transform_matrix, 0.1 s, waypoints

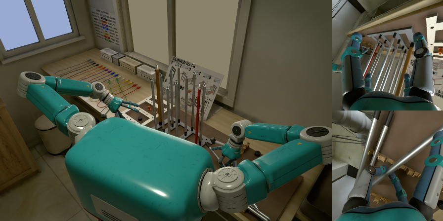R 358 -194 93, -19 18 -96, 77 -58 -26, 5, tips 0 -9 123, 97 0 107, 0 10 123, -94 0 110. L 377 321 191, 23 -72 -66, 9 69 -72, 126, tips 0 73 123, 73 0 123, 0 -73 123, -73 0 123. Base. Camera -363 -321 946, 69 40 -61, 48 -88 -3
right matrix: 0.609 0.769 -0.194 0.358 0.793 -0.582 0.181 -0.194 0.026 -0.264 -0.964 0.093; gripper: 0.005; thumb: 0.000 -0.009 0.123; index: 0.097 0.000 0.107; middle: 0.000 0.010 0.123; ring: -0.094 0.000 0.110
left matrix: -0.969 0.089 0.229 0.377 -0.106 0.688 -0.718 0.321 -0.222 -0.720 -0.658 0.191; gripper: 0.126; thumb: 0.000 0.073 0.123; index: 0.073 0.000 0.123; middle: 0.000 -0.073 0.123; ring: -0.073 0.000 0.123
base: 0.000 0.000 0.000

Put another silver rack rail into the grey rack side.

right matrix: 0.840 0.440 -0.318 0.378 0.540 -0.735 0.410 -0.167 -0.053 -0.516 -0.855 0.121; gripper: 0.000; thumb: 0.000 0.016 0.103; index: 0.092 0.000 0.112; middle: 0.000 -0.027 0.090; ring: -0.086 0.000 0.117
left matrix: -0.970 0.091 0.227 0.377 -0.103 0.689 -0.717 0.321 -0.222 -0.719 -0.659 0.191; index: 0.072 0.000 0.123; ring: -0.072 0.000 0.123
base: 0.000 0.000 0.001
